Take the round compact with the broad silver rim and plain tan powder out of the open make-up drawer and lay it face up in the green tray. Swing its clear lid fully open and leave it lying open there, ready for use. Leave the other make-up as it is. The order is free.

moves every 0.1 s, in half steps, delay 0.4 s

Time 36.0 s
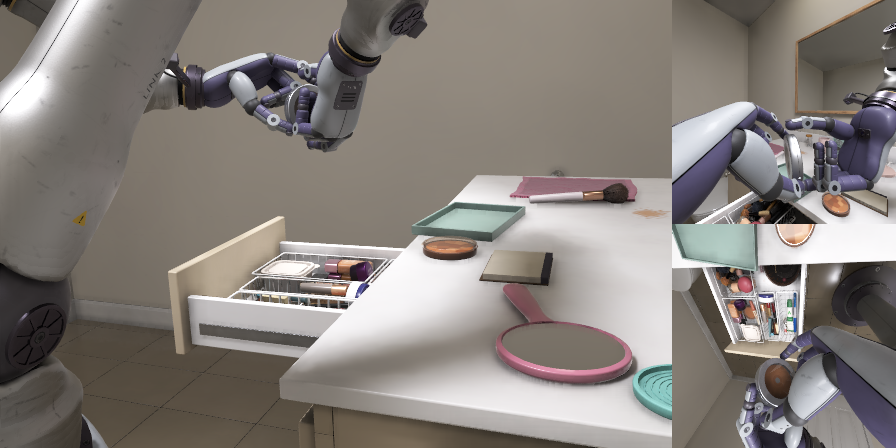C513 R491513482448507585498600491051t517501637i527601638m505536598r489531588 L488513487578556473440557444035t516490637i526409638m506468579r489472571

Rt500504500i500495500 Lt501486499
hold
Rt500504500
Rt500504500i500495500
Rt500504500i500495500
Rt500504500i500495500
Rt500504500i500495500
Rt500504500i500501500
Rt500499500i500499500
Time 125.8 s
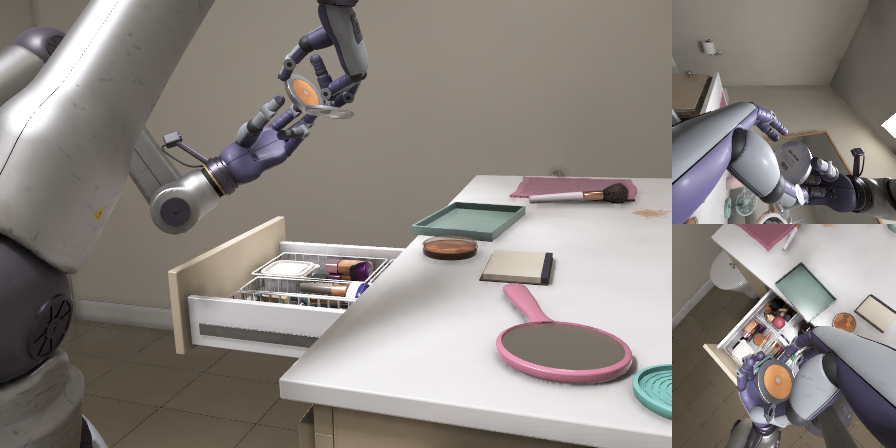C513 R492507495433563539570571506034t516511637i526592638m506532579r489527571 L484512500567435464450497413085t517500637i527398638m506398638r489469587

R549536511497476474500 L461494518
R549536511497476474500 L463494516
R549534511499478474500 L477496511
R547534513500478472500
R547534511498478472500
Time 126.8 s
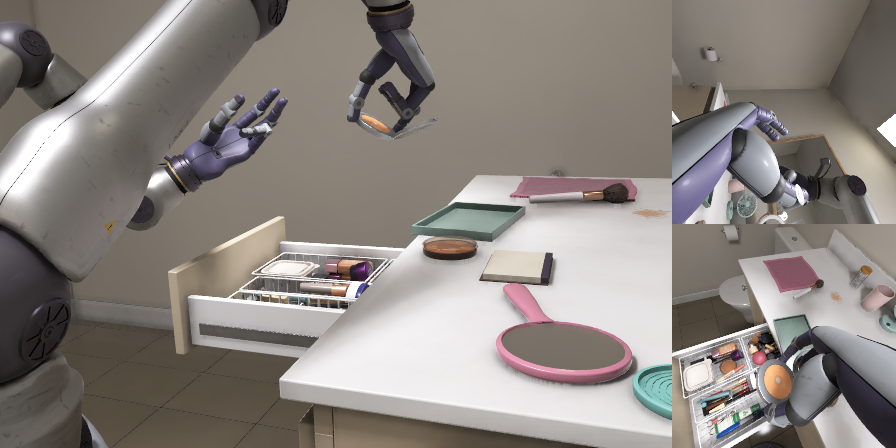C513 R519521497456589514586537535034t516511637i526592638m506532579r489527571 L470510507567435464450497413085t517500637i527398638m505398638r489470588

R548534509497478474500
R547536511499476474500
R546536509499476474500
R546538509499478474500
R542540508499484478500
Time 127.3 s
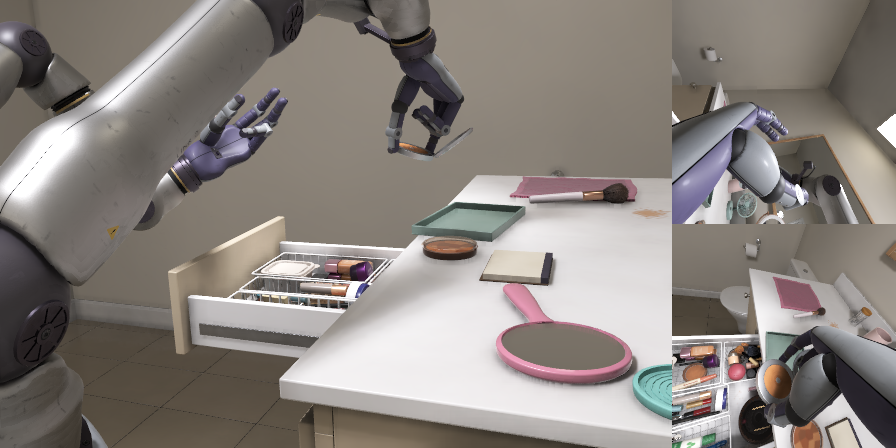C513 R533531499477597504582517554034t516511637i526592638m505532579r489527571 L470510507567435464450497413085t517500637i527398638m505398638r489470588

R532542506499488486500
R526548503500494492500
R522548505
R520550505
R518544503
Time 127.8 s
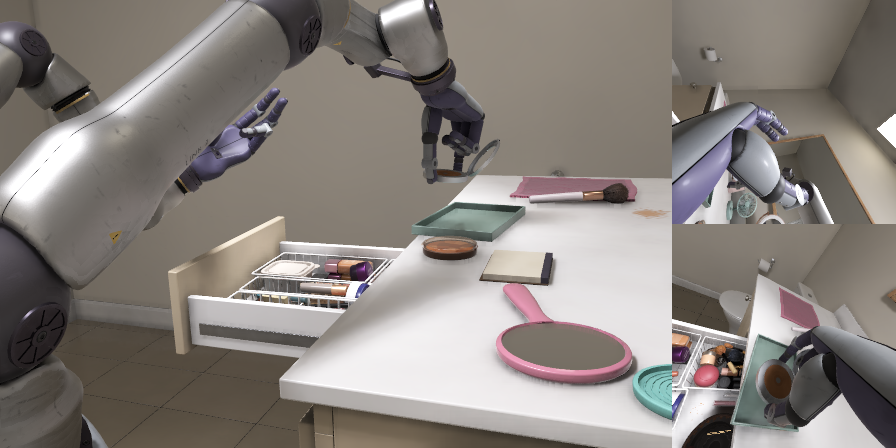C513 R546542501498600500572501570034t516511637i526592638m506532579r489527571 L470510507567435464450497413085t517500637i527398638m505398638r489470588

R510526503
hold
R500500500
hold
hold
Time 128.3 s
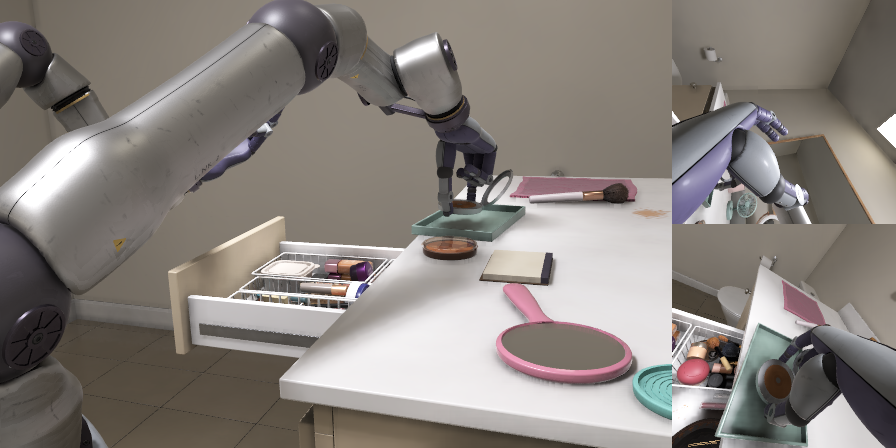C513 R551554502500600501571500571034t516511637i526592638m506532579r489527571 L470510507567435464450497413085t517500637i527398638m506398638r489470588

R500510502
R502522504
R502528506
R502524506
R502514504
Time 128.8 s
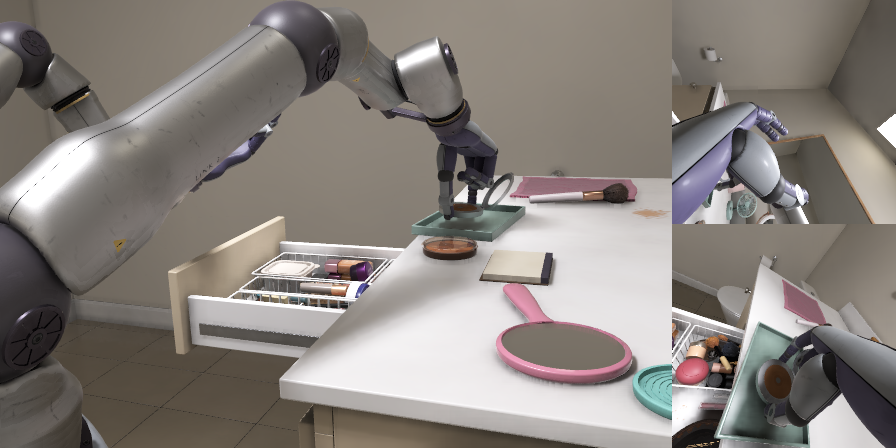C513 R551555502500600501571499571034t516511637i526592638m506532579r489527571 L470510507567435464450497413085t517500637i527398638m505398638r489470588

Rt503511500
hold
hold
R500502500
hold
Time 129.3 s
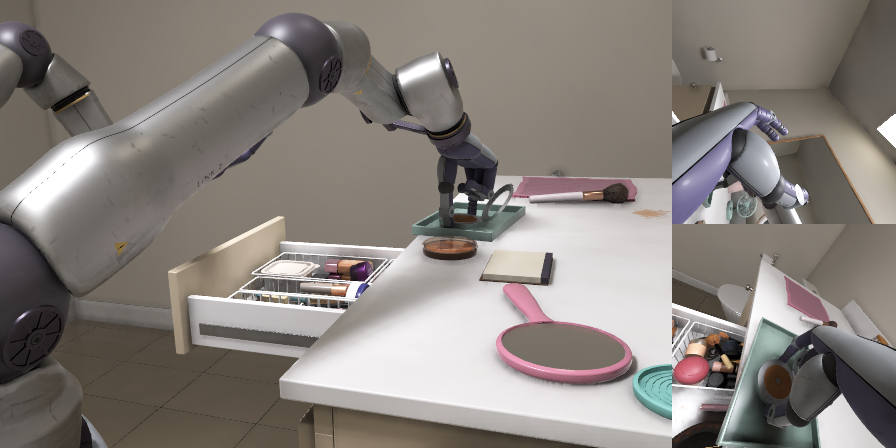C513 R551560503500600501571499571035t516510636i526591638m505532579r489527571 L470510507567435464450497413085t517500637i527398638m506398638r489470588

R500500502
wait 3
Rt501506500i500495500
Rt500499500i500499500
Ri500501500
Rt500498500i500501500
Rt500498500i500502500
Rt500497500i500503500
Rt500492500i501507500m500501508r500501507
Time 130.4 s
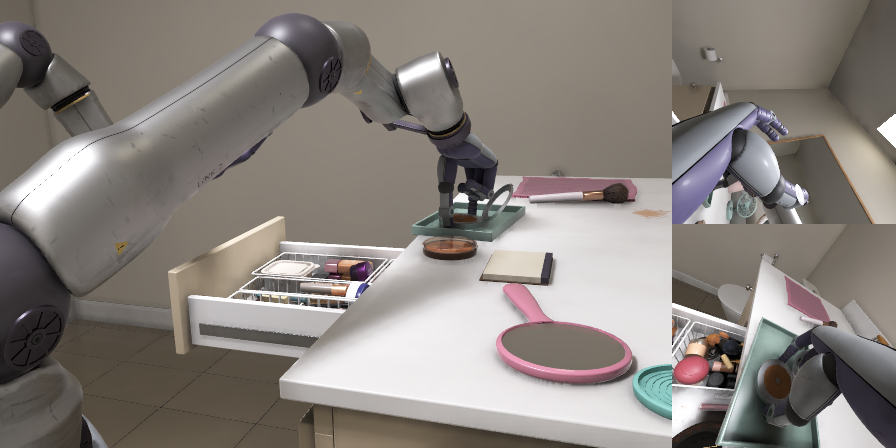C513 R551560503500600501571499571036t517509637i526592638m505532579r489527571 L470510507567435464450497413085t517500637i527398638m505398638r489470588

Rt500491500m500502512r500501510
Rt500492500m500502513r500501512
Rt500498500i500501500m500503510r500502510
Rt500502500m500503508r500502507
Rr500502505
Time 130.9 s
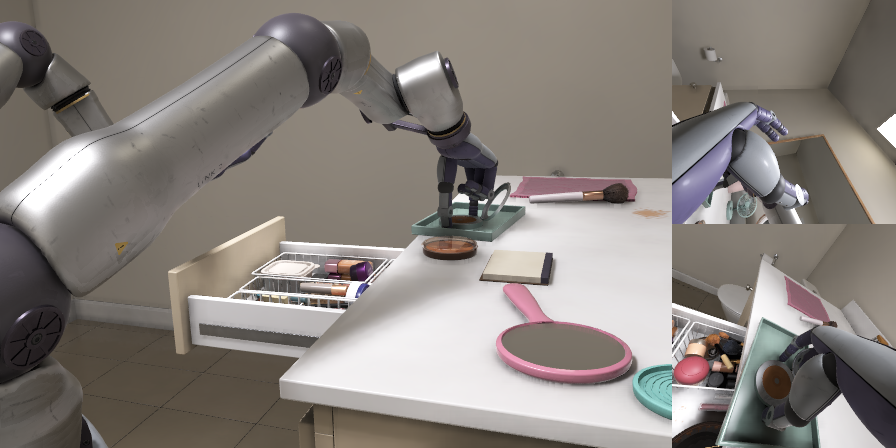C513 R551560503500600501571499571045t517504637i527598638m505532583r489528574 L470510507567435464450497413085t517500637i527398638m506398638r489470588

hold
hold
R496476500m500500501
R494454498
R492442498
R492446498
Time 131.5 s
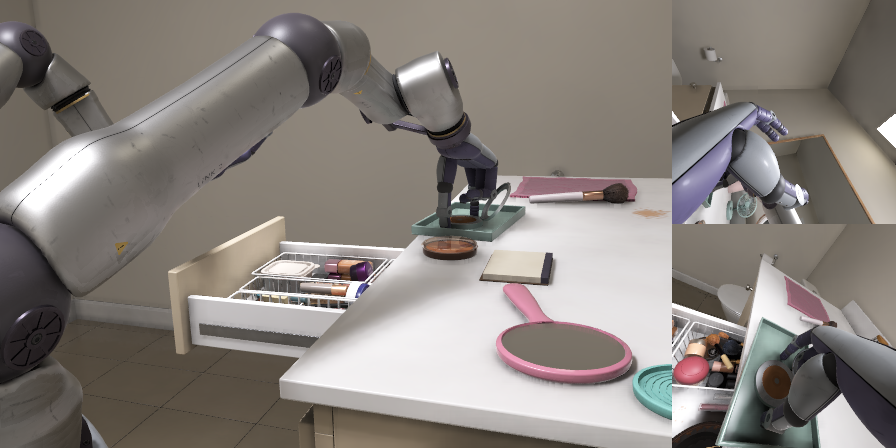C513 R551560503500600501571499571050t517501637i527600638m506536597r489530588 L470510507567435464450497413085t517500637i527398638m506398638r489470588

R488446495
R485448489
R473448475
R462454458
R453454445
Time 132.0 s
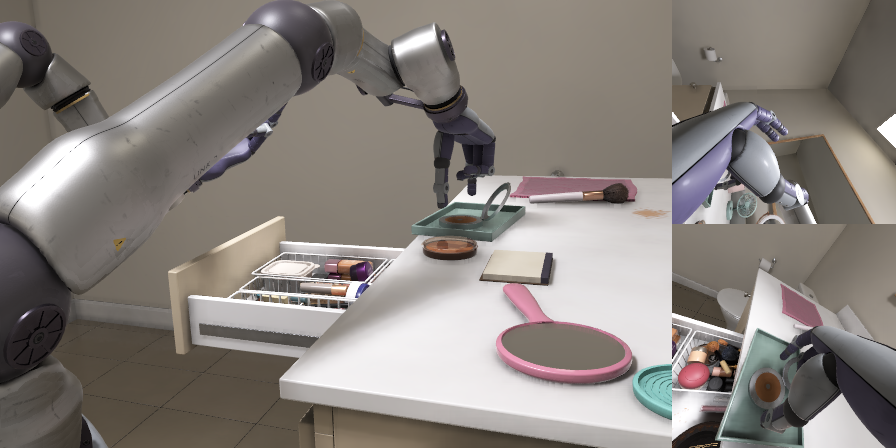C513 R550549503500600501571499571050t517501637i527600638m505536598r489531588 L470510507567435464450497413085t517500637i527398638m505398638r489470588

R445456439
R443456437
R443458437
R443458435
R447460441
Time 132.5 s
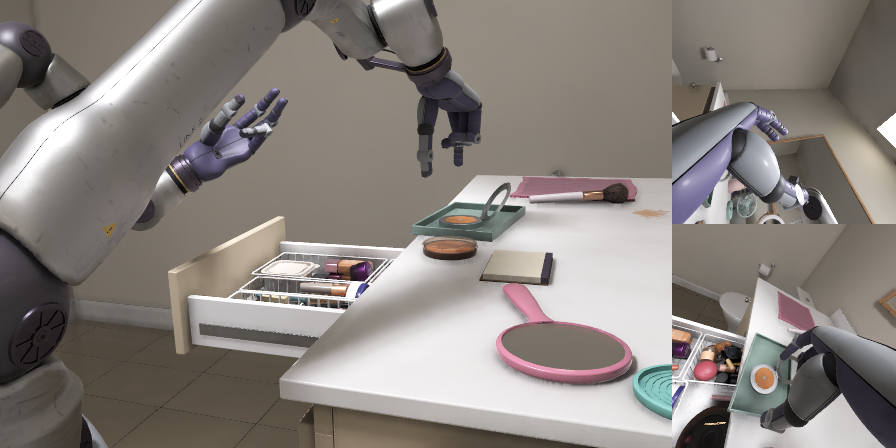C513 R542535494500600501571499571050t517501637i527600638m506536598r489531588 L470510507567435464450497413085t517500637i527398638m506398638r489470588

R468478464
hold
R500502500
hold
hold
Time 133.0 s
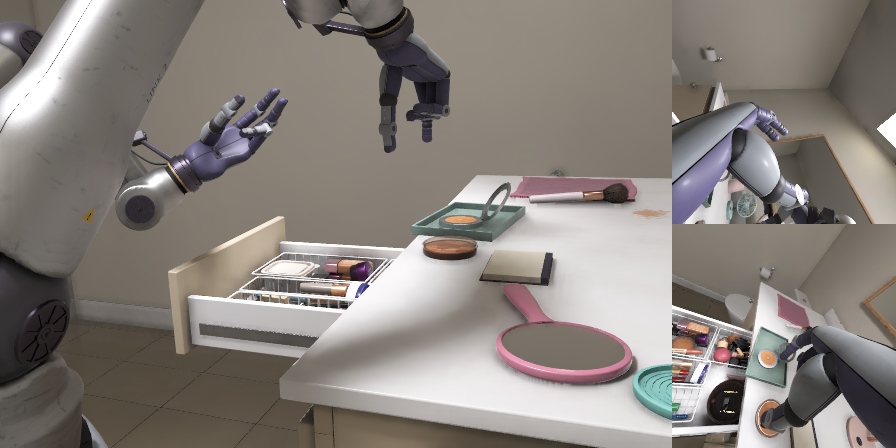C513 R526523477501600502571498571050t517501637i527600638m505536598r489531588 L470510507567435464450497413085t517500637i527398638m506398638r489470588

hold
hold
hold
hold
hold
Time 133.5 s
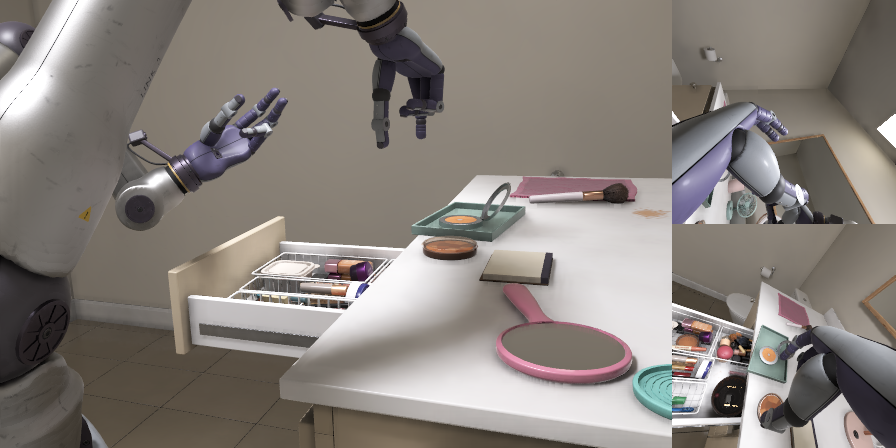C513 R525522475500600501571499571050t517501637i527600638m506536598r489531588 L470510507567435464450497413085t517500637i527398638m505398638r489470588

hold
hold
hold
hold
hold
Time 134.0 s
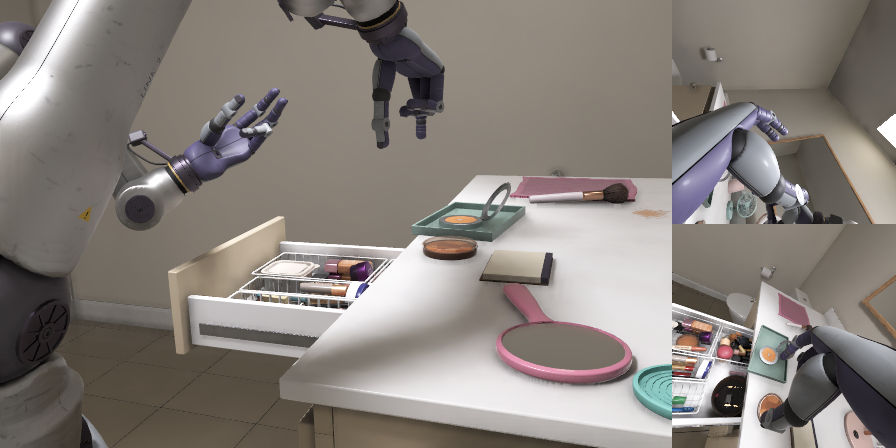C513 R525522475500600501571499571050t517501637i527600638m505536598r489531588 L470510507567435464450497413085t517500637i527398638m506398638r489470588

hold
hold
hold
hold
hold
